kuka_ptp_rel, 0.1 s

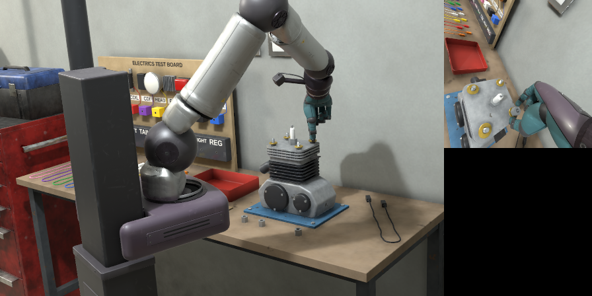R joints 36 38 55 98 -8 32 -42, 558 124 1019, -2 -1 -100, 60 80 -2, 14, tips 15 26 124, 15 68 125, 7 42 72, -10 40 65, -22 39 58. Torso joints 696. Base. Camera -523 -1169 1451, 50 82 -26, 84 -54 -7

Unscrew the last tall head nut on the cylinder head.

PTP_REL {A1 -7.69, A2 -3.03, A3 -8.35, A4 1.28, A5 -1.75, A6 -2.11, A7 10.38}
GRIP(14.6)
